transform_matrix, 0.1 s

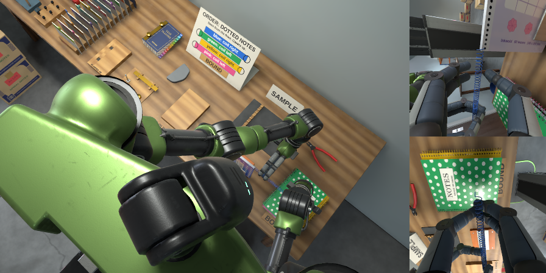R 379 -141 143, 0 0 -100, -100 2 0, 0, tips 0 -3 143, 12 1 145, -12 1 145. L 385 -16 164, -94 3 -34, 34 0 -94, 25, tips 0 22 145, 12 -21 146, -12 -21 147. Base. Camera 33 -53 1336, 26 23 -94, 65 -76 -1
right matrix: -0.022 -1.000 0.001 0.379 -1.000 0.022 0.001 -0.141 -0.001 -0.001 -1.000 0.143; gripper: 0.000; thumb: 0.000 -0.003 0.143; index: 0.012 0.001 0.145; middle: -0.012 0.001 0.145
left matrix: 0.029 0.337 -0.941 0.385 0.999 0.004 0.032 -0.016 0.015 -0.941 -0.337 0.164; gripper: 0.025; thumb: 0.000 0.022 0.145; index: 0.012 -0.021 0.146; middle: -0.012 -0.021 0.147
base: 0.000 0.000 0.000

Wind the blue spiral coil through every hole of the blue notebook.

right thumb: 0.000 0.012 0.135; index: 0.012 -0.011 0.139; middle: -0.012 -0.011 0.139
left matrix: 0.028 0.422 -0.906 0.385 0.999 0.004 0.032 -0.017 0.017 -0.907 -0.422 0.164; gripper: 0.026; thumb: 0.000 0.021 0.145; index: 0.012 -0.020 0.146; middle: -0.012 -0.020 0.146
